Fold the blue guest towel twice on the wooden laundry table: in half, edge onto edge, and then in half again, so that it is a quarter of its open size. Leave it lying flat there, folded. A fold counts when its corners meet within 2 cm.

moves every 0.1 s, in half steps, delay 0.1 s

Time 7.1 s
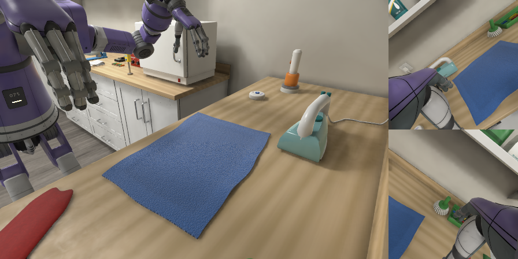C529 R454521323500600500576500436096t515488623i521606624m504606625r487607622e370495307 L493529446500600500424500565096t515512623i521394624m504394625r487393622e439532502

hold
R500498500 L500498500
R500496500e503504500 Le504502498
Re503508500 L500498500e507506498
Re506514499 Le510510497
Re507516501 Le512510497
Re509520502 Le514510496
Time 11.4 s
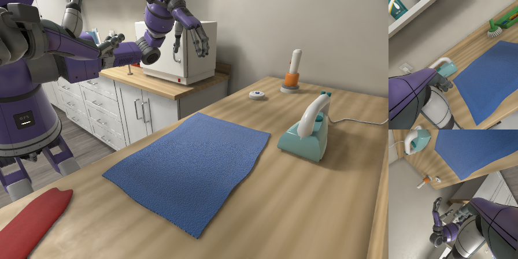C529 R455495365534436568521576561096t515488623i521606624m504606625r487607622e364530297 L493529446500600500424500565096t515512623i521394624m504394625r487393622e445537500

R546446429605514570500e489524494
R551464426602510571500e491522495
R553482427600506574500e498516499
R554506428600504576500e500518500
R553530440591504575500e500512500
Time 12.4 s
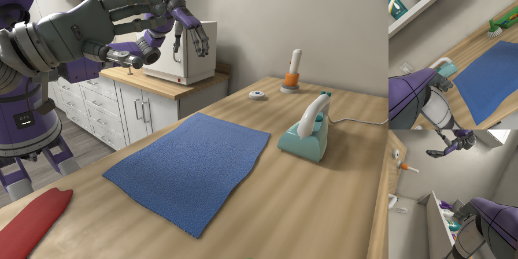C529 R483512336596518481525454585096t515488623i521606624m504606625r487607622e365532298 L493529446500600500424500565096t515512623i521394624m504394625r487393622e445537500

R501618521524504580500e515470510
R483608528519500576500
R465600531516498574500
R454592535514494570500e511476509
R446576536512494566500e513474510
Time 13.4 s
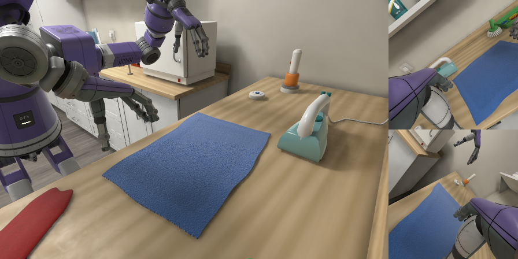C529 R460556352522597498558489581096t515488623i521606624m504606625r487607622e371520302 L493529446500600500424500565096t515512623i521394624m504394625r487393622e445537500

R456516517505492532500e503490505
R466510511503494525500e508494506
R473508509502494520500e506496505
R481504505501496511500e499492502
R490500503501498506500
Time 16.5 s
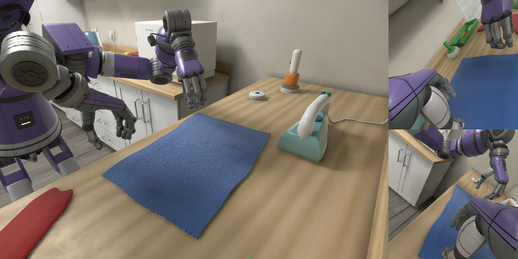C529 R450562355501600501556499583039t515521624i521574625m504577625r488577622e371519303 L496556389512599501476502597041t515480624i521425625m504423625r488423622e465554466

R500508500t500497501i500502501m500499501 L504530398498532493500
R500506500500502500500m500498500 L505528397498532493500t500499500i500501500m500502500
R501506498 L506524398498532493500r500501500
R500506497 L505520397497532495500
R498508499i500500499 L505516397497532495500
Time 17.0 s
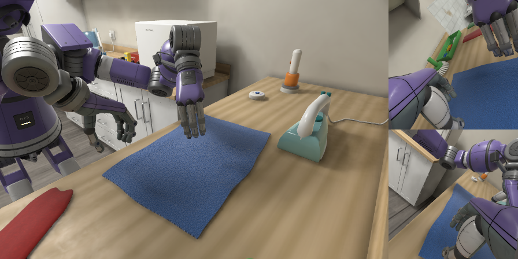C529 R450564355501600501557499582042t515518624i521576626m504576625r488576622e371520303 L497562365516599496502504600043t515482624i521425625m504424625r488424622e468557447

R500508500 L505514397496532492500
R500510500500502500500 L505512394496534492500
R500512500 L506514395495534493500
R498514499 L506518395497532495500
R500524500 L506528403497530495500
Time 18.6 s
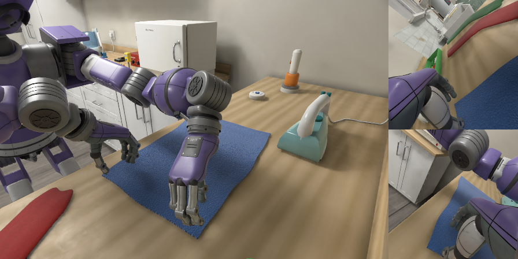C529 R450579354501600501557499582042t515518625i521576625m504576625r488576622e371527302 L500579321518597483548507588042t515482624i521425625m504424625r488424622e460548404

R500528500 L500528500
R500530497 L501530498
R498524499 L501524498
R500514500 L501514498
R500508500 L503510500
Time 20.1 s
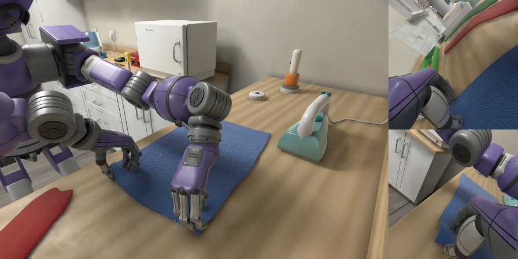C529 R451585356501600501558499581028t515525625i521568626m504568626r488567622e373531302 L500585322519597483548506588029t514477624i521432626m504433625r488433622e459551404

R503508502t500506500i500492500m500494500r500495500 L505508507i500506500m500505500r500505500
R503508502t500507499i500492499m500494499r500495500 L506510505t501496500i500507499m500505500r500505500
R503508502t500508499m500494499r500495500 L506510505t501496500i500507499m500505500r500505500
R503508502t501503499i500497499m500494499r500495500 L505508507t501496500i500503499m500505500r500505500
R502508504m500495500r500495500 L507510508t501496500m500504500r500505500
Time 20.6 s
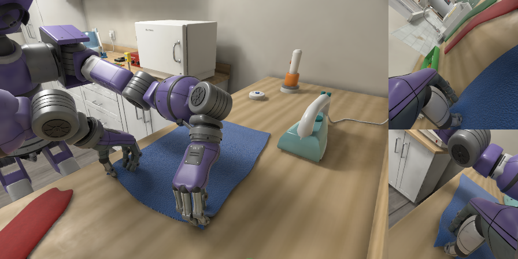C529 R452585357501600501558499581020t514526625i521562626m504561625r488560622e374530303 L501585323518597482548507588018t514472624i521438626m504441625r488441622e460551405

R503508505m500495500r500495500 L507510508t501496500m500504500r500505500
R503508505m500495500r500494500 L507508508t501496500i500501500m500504500r500505500
R503508505m500495500r500494500 L507508508t501496500m500504500r500505500
R503506505m500494500r500494500 L507510508t501496500m500505500r500506500
R503506505m500494499r500494500 L505510507t501496500i500501500m500505500r500506500
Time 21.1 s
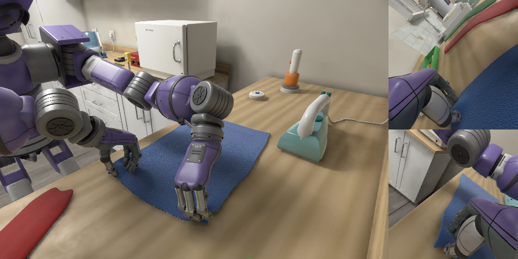C529 R453585358501600500558499581018t514524625i521560625m504555626r488551622e375530304 L502585324518597482548507588011t514468624i521437626m504445625r488448622e460552406

Rm500494499 Lt501495500m500505500
R502508501m500494499 Lt501495500m500500499
R500508500m500494500 Lt501494500
Rt502515497i500494498m501497498r500503500 Lt501493500
Rt503530491i499485495m501493496 Lt502488496i500508498m500506498r500496500
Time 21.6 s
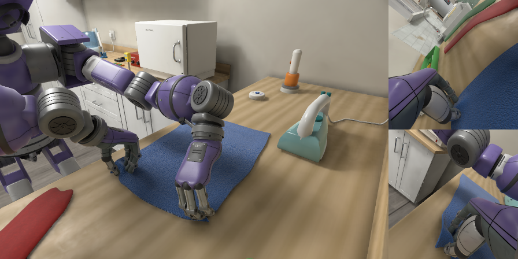C529 R453585358501600500558499581015t514525625i521560625m503550626r488547622e375530304 L502585325518597482548507588009t514465625i521436626m504445626r488453622e460552407

Rt505542482i499478491m501490493r500502500 Lt503474488i499517494m500512495r500497500
Rt505537482i499480491m501489494 L502508501t506462479i499525490m501517493
Rt506536481i500480491m502488494r500498500 Lt506462479
R500508500t506536481i499480491m503487494r500497500
Ri498479490 Lr500501500
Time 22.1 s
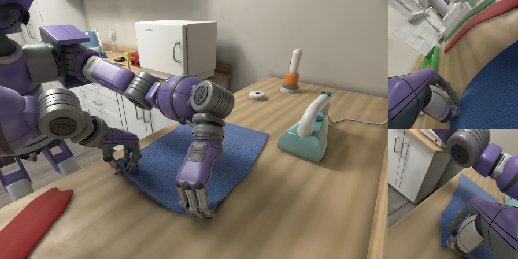C529 R453585358501600500558499581000t515536623i520554624m502549625r487549622e375530304 L502585325518597482548507588000t516460624i522443624m502447626r488450622e461552407

Rt505536481m503486493 Lt504463479i497520491m503515492
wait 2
Rt505537481i500479490
hold
R498504499 L500504500
R497488495t505538480 L498488496500500500500
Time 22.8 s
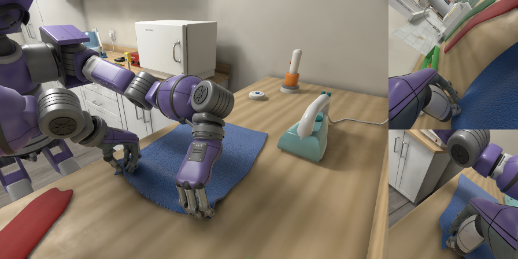C529 R453585358501600500558499581000t516536623i521553625m503549625r488546622e375530304 L502585325518597482548507588000t518460624i525443625m505447626r488451622e461552407

R496470492 L496468492498498499500
R493448489i498479490 L494446488
R491432488 L493434487497498498500m500507497r500501500
R492422484 L490424484
R491418483i497479489 L489420481497498498500
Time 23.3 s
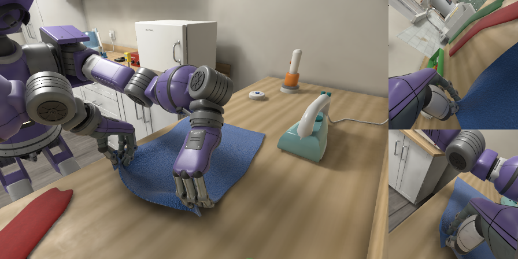C529 R452576356501600500558499581000t517536624i522552625m503549626r488546622e373526303 L501575323520596481547508588000t516454622i526442625m505458621r488451622e461548406

R486414476t504539479 L486414476495498496500t504469481
R481414470e478456495 L479416471495498496500
R477418464e474456495 L473418466495498496500
R473422463e468462492 L471422462495498496500
R473432463e472472493 L471432462495498496500
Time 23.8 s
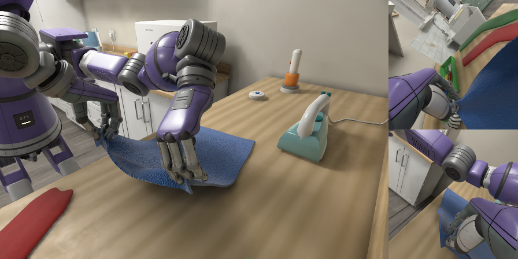C529 R448554349501600500558499581000t517536624i522552625m503549626r488546622e368517302 L497553316523595478546509589000t517454622i526442625m506458622r488452622e459537400

R476440466e474476495 L473442466495498496500
R483466479 L483466479
R493486492
L501500498498500499500
hold
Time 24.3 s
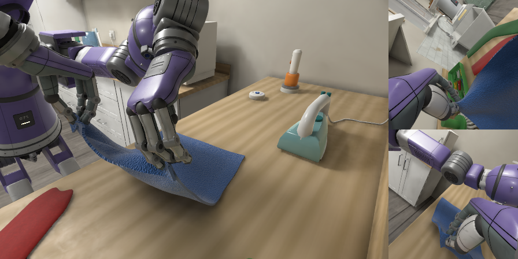C529 R443542343501600501558499581000t517536624i522552625m503549626r488546622e363512300 L491541309525594476544511589000t517454622i526442625m506458622r488452622e456529396

hold
hold
hold
hold
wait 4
R513506528 L514506531502500501500
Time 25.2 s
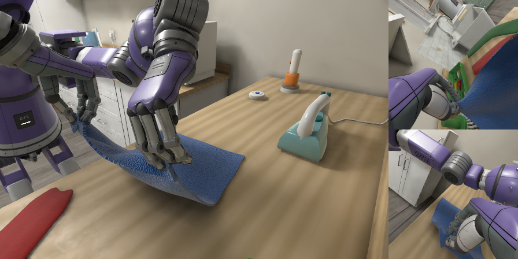C529 R443542343500600500558499581000t517536624i522552625m503549626r488546622e363512300 L492542309525594475545511589000t517454622i526442625m506458622r488452622e456529396

R527514557 L529514561
R536522577 L540520582502500501500
R536524577e548496530 L540524582
R535530576502498501500e548498533 L539530579504500501500
R537536575e551506535 L542536579508500503500
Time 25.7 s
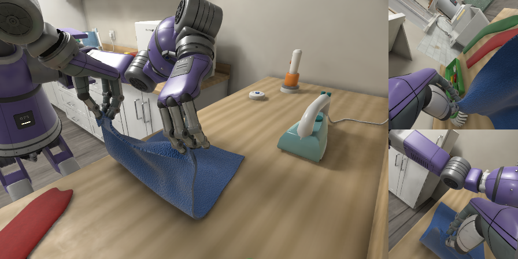C529 R450546358500600500558500581000t517536624i522552625m503549626r488546622e371512305 L499546326525594477544510589000t517454622i526442625m506458622r488452622e463537407

R541546573501498498500e553514536 L543544575508502503500
R541552571e550518537 L544552570508502503500
R541556568501498498500e549524538 L540554565509500505500
R540556565501496498500e552528544 L540556562509500505500
R540560562e547528544 L542560563508500503500
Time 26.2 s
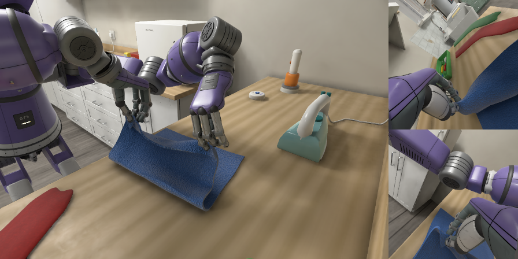C529 R462561378500600501556499583000t517536624i522552625m503549626r488546622e388517318 L511560346521596484545505589000t517454622i526442625m506458622r488452622e467544420

R540560559500498500500e544528547 L541562561508500503500
R535562558500498500500e544532547 L538560558508500503500
R535558556501498498500 L535556553506500502500
R531552548e533552542 L531550548506500502500
R526546541501498498500e526544538 L526546541
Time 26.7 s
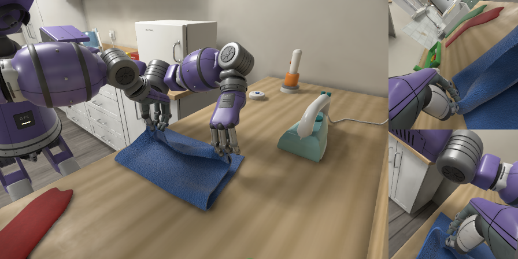C529 R470574392500600502554499584000t517536624i522552625m503549626r488546622e397523328 L520574360519597488545502589000t517454622i526442625m506458622r488452622e468547425

R520536533e520528533 L522536533503500502500
R516528525t504537480r500501500e515518527 L516528525t503470482
R509518515t502527488i498487494m502493495r499506500 L509516515t502481490i494515494m499498500r500495500
Rt500506497i499502499m501508499r500512500 L503508505503500500500t499502499i495503498m499487503r499487500
Rt499491500i500513500m501514499r500515500 L502500501t499518502i496492500m499480503r500483500
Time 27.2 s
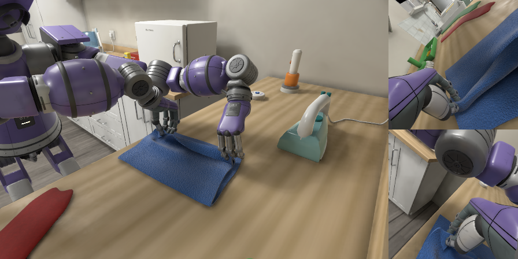C529 R475582399500600502554498584000t516537624i521553625m504550626r487550622e402531336 L524581366517598490545501589000t516454622i524442625m505458621r488449622e468548427

Rt499488501i501514500m500514499r500516500 Lt500522503i497491500m499475505r500488500
Rt499485502i500513501m500514500r500509500 Lt499524503i497492500m499476504r501491500
Rt499492501i500506500m500507500r500506500 Lt499510501i498496500m499481502r500496500
Rt500498500i500501500m500502500 Lt500501500m499485501
R500500503t500499500i501500500m500501500r500503500 L503502502t500499500i499502499m499486502r500497500
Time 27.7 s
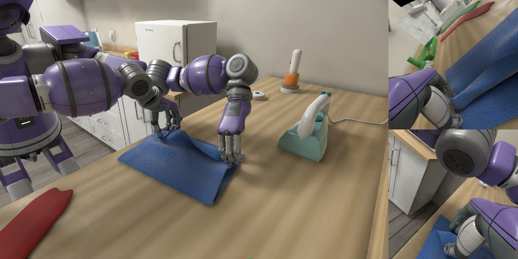C529 R474582399501600502554498584029t515525624i521569625m504568625r487567622e402531336 L524581367518598491545500589033t515476624i521426626m504431624r487432622e469547427

R506500518501500496500t500494500i500506500m500506500r500508500 L513500516498498496500t500505500i499498499m500483501r500492500
R514498534505502491500t500490500i500511500m500511500r500512500 L525498527498498493500t500510500i499494499m500479500r500488500
R517496544506502489500t500491500m500510500 L530496536497498490500i499495499m501481500
R518492545507502491500 L530492536497498490500t500506500m501486500
R517486539506502492500 L527486534496496492500i499504499m502492500
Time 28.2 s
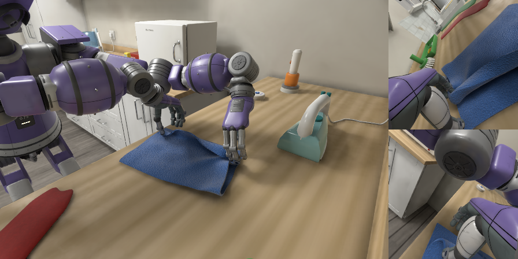C529 R478581407507600506555491583049t515515624i521579625m504579625r487579622e403532340 L530580373523597489543499590057t515485624i521414625m503412624r487421622e469547431

R515478532505502491500 L523476529498496493500i499507500m502497501
R513466523503502492500 L515466522499498494500i499507500m502500501
R507456513504502495500 L507456513i499507500m501503501
R505452507e499472504 L504452508498500499500i500506500m501504501
R503456502501500498500e499468504 L502456504m501505501
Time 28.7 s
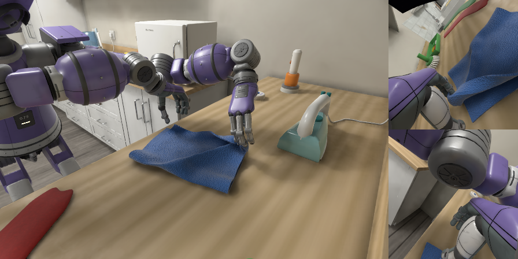C529 R481573412512599509555486582050t515515624i521580625m504580625r487580622e404530343 L534572378527596489542499591054t515486624i520420625m504413625r487420622e470544433

R502472501e499484502 L500470503m500505500
R502488501e499492502 L500486500501500498500m500505500
Lm500504500
Li499499500m500504500
L500504500i499498500m500504499
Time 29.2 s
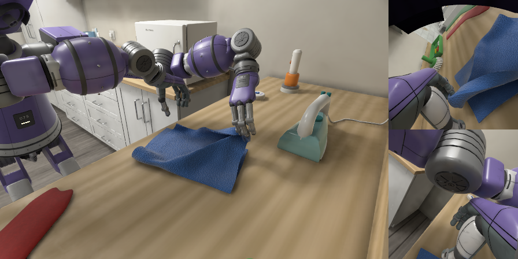C529 R481568412512599509555485582050t515515624i521580625m504580625r487580622e404525343 L534567379528595489542498591049t515486624i521425625m504418626r487420622e470540433

Li500497500
Li500496501m501504499
hold
Li500496501m501504500
Li500496500
